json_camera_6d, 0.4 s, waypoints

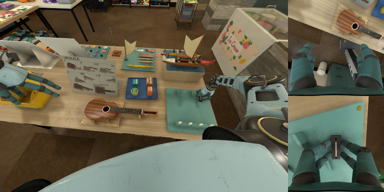R 478 12 806, 0 53 85, 95 26 -16, 22, tips 19 -19 131, 19 20 131, -19 19 131, -19 -19 131. L -414 -6 374, 0 53 85, 97 -22 14, 112, tips 19 66 131, 19 -66 131, -19 -66 131, -19 66 131. Base. Head -15 58. Camera 1497, 0 -53 -85
{"right": {"position": [0.478, 0.012, 0.806], "rotation": [0.302, -0.809, 0.504, 0.953, 0.255, -0.162], "gripper": 0.022, "thumb": [0.019, -0.019, 0.131], "index": [0.019, 0.020, 0.131], "middle": [-0.019, 0.019, 0.131], "ring": [-0.019, -0.019, 0.131]}, "left": {"position": [-0.414, -0.006, 0.374], "rotation": [-0.258, -0.819, 0.513, 0.966, -0.218, 0.138], "gripper": 0.112, "thumb": [0.019, 0.066, 0.131], "index": [0.019, -0.066, 0.131], "middle": [-0.019, -0.066, 0.131], "ring": [-0.019, 0.066, 0.131]}, "base": [0.000, 0.000, 0.000], "head": [-0.261, 1.011]}

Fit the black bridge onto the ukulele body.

{"right": {"position": [0.478, 0.013, 0.807], "rotation": [0.302, -0.809, 0.503, 0.953, 0.255, -0.163], "gripper": 0.005, "thumb": [0.019, -0.014, 0.129], "index": [0.019, 0.011, 0.128], "middle": [-0.019, 0.010, 0.128], "ring": [-0.019, -0.009, 0.128]}, "left": {"position": [-0.414, -0.007, 0.374], "rotation": [-0.258, -0.819, 0.512, 0.966, -0.218, 0.138], "gripper": 0.112, "thumb": [0.019, 0.066, 0.131], "index": [0.019, -0.066, 0.131], "middle": [-0.019, -0.066, 0.131], "ring": [-0.019, 0.066, 0.131]}, "base": [0.000, 0.000, 0.000], "head": [-0.259, 1.010]}
